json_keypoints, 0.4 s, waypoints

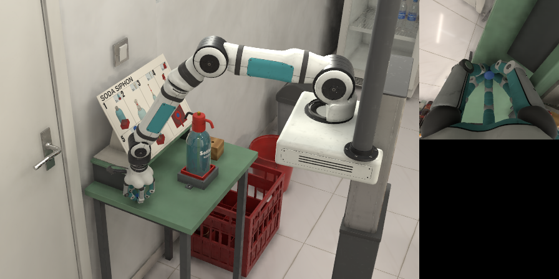R 671 78 29, 13 -15 -98, -58 -81 4, 13, tips 0 -16 146, 15 -3 146, 8 12 146, -9 10 145, -14 -4 146. Camera -114 1542 1311, 28 -80 -53, -94 -35 2
{"arm": {"points": [654.7, 95.8, 146.6, 680.3, 91.8, 28.3, 661.0, 64.8, 29.7], "thumb": [0.0, -16.0, 145.5], "index": [15.4, -3.4, 145.6], "middle": [7.8, 12.0, 145.8], "ring": [-8.7, 10.4, 145.2], "little": [-14.1, -4.0, 145.6]}}

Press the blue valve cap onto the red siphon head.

{"arm": {"points": [640.9, 102.9, 231.0, 662.5, 93.7, 112.8, 650.7, 77.2, 113.7], "thumb": [0.0, 4.9, 131.8], "index": [-14.4, 4.3, 122.9], "middle": [-9.8, -14.0, 122.9], "ring": [10.3, -11.6, 123.2], "little": [15.7, 4.9, 122.9]}}
